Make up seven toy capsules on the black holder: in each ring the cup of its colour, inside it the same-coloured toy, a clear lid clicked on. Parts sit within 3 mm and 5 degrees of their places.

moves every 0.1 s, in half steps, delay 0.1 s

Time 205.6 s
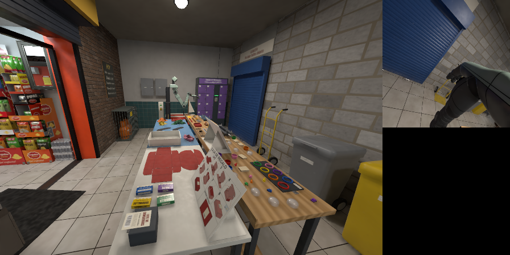C516 R542560999542591493590458486115t519487648i527625649m505626650r484626645e460601999

B566501498
B566501498
B567501498
B567500497
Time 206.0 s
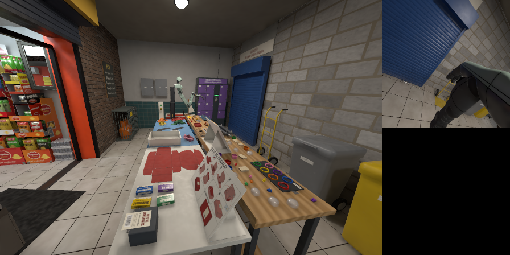C516 R571560999542591493590458486115t519487648i527625649m505626650r484626645e489601999

B566500497
B566500499
B566501500
B565501500
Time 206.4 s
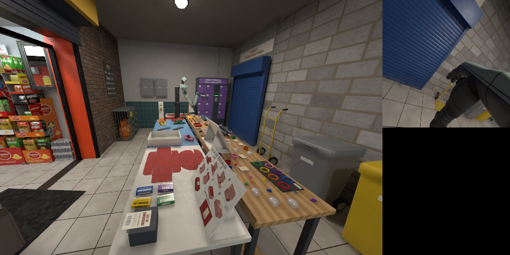C516 R600560999542591493589458486115t519487648i527625649m505626650r484626645e518601999

B564500498
B563500497
B561500500
B559500500
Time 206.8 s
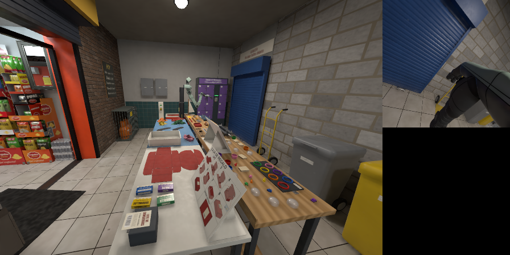C516 R628560999542591493589458485115t519487648i527625649m505626650r484626645e546601999

B558500500
B556500500
B554500500
B551500500
